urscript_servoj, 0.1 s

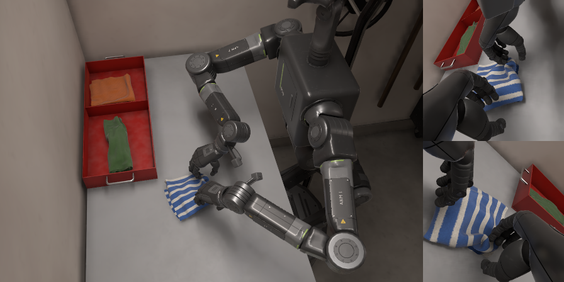R joints 74 1 -97 107 36 -98 103, 361 104 31, 0 0 -100, 100 4 0, 32, tips 15 23 124, 21 70 126, 4 71 125, -12 71 121, -27 73 109. L joints 23 75 -33 128 79 -50 -11, 353 237 61, 3 -5 -100, -60 80 -6, 32, tips 15 -23 124, 21 -70 125, 4 -71 125, -12 -71 122, -28 -73 109. Torso joints 311. Base. Camera 462 894 1234, -9 -61 -79, -99 15 0
servoj([1.2942, 0.0200, -1.6881, 1.8752, 0.6206, -1.7153, 1.8013]) # right
rq_move(169) # right
set_thumb([0.015, 0.023, 0.124]) # right
set_index([0.021, 0.070, 0.126]) # right
set_middle([0.004, 0.071, 0.125]) # right
set_ring([-0.012, 0.071, 0.121]) # right
set_little([-0.027, 0.073, 0.109]) # right
servoj([0.4027, 1.3089, -0.5837, 2.2329, 1.3812, -0.8779, -0.1908]) # left
rq_move(169) # left
set_thumb([0.015, -0.023, 0.124]) # left
set_index([0.021, -0.070, 0.125]) # left
set_middle([0.004, -0.071, 0.125]) # left
set_ring([-0.012, -0.071, 0.122]) # left
set_little([-0.028, -0.073, 0.109]) # left
set_torso([0.311])
set_base([0.000, 0.000, 0.0000])

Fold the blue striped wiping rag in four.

servoj([1.2784, 0.0206, -1.7028, 1.8626, 0.6015, -1.7009, 1.8030]) # right
set_thumb([0.015, 0.024, 0.124]) # right
servoj([0.4056, 1.3021, -0.5861, 2.2261, 1.3919, -0.8822, -0.2106]) # left
rq_move(168) # left
set_base([0.000, 0.000, -0.0001])
